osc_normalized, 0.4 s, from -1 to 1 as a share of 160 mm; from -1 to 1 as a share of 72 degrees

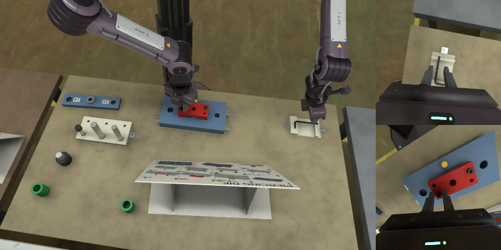R 391 -105 78, 0 0 -100, 72 69 0, 20. L 575 363 70, 11 32 -94, 94 -34 0, 26. Base. Camera 888 -227 902, -45 13 -89, 29 96 -1

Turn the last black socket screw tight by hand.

[0.002, 0.001, 0.003, 0.000, 0.000, 0.000, 0.99, 0.000, 0.000, 0.000, 0.000, 0.000, 0.000, 0.52, 0.000, 0.000, 0.000]
